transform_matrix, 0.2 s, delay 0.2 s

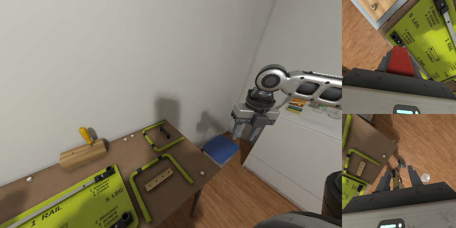R 279 -400 266, 0 0 -100, -52 -85 0, 46. L 217 458 193, 0 0 -100, 76 -65 0, 42. Base. Head -25 34. Camera 121 -38 560, 75 -36 -55, -43 -90 0
right matrix: 0.853 -0.521 0.002 0.279 -0.521 -0.853 0.003 -0.400 0.000 -0.004 -1.000 0.266; gripper: 0.046
left matrix: 0.652 0.759 0.001 0.217 0.759 -0.652 0.002 0.458 0.002 0.000 -1.000 0.193; gripper: 0.042
base: 0.000 0.000 0.000
head: -0.445 0.586

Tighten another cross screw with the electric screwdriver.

right matrix: 0.853 -0.521 0.001 0.279 -0.521 -0.853 0.005 -0.400 -0.001 -0.005 -1.000 0.266
left matrix: 0.652 0.758 0.005 0.217 0.758 -0.652 0.010 0.459 0.011 -0.003 -1.000 0.188; gripper: 0.001
